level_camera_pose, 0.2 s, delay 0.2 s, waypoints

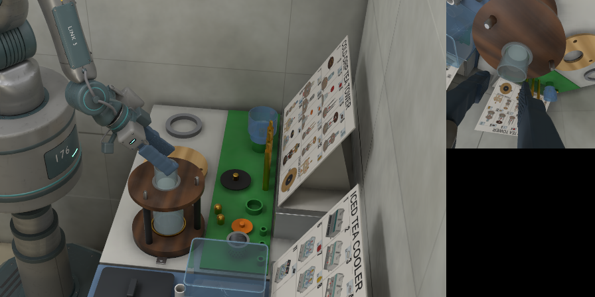R -114 969 1191, 65 74 17, -24 -2 97, 56. Base. Camera 1213, 1 63 78, 100 -2 0
R472742548565574517476498597056 B500500500

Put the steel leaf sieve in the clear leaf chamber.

R474735547566574509476509597056
